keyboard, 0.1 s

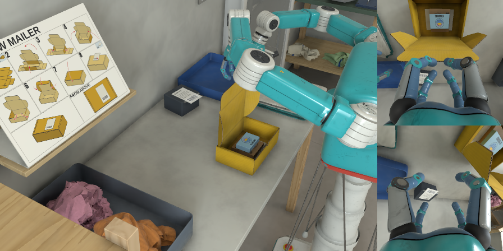R 240 839 1535, -36 91 -19, -67 -39 -63, 80, tips 0 -47 123, 46 0 123, 0 47 123, -47 0 123. L 170 753 1326, 0 100 -1, 23 -1 -97, 23, tips 0 19 122, 17 0 121, 0 -18 121, -18 0 121. Base. Camera 1868, 1 59 81, 100 -1 0

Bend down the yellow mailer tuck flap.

R> a1 x1 L> a1 f9 w1 z7
